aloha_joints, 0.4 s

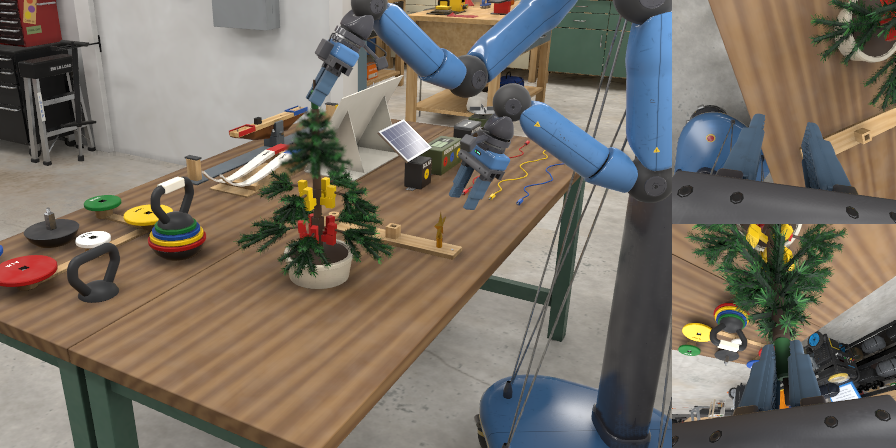R joints -28 49 81 -7 -99 10, 692 78 424, 51 13 -85, -26 97 0, 15. L joints -10 -15 140 0 -102 -138, 381 162 223, 37 -7 -93, 49 -84 25, 40. Torso joints 778. Base. Camera 663 1576 763, -1 -92 -39, -100 1 -1
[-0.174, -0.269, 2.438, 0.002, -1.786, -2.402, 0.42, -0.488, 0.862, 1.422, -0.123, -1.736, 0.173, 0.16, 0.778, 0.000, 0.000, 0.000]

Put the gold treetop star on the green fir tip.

[-0.174, -0.270, 2.438, 0.002, -1.786, -2.401, 0.42, -0.488, 0.861, 1.424, -0.124, -1.735, 0.173, 0.42, 0.778, 0.000, 0.000, 0.000]
